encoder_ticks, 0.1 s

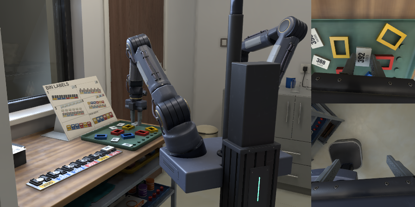R joints -14 -4 -15 111 -22 74 6, 337 -291 223, 0 0 -100, 0 -100 0, 110. L joints -5 42 -6 87 -20 53 -41, 531 210 55, 0 0 -100, -82 -58 0, 33. Torso joints 488. Base. Camera -1039 678 523, 92 -34 -22, -34 -94 0
1884,2004,1881,3313,1799,2887,2118,110,1986,2523,1980,3036,1818,2657,1577,33,488,0,0,2048

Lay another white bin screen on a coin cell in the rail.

1884,2004,1881,3313,1799,2887,2118,110,2013,2456,1974,3113,1811,2637,1550,23,488,0,0,2048
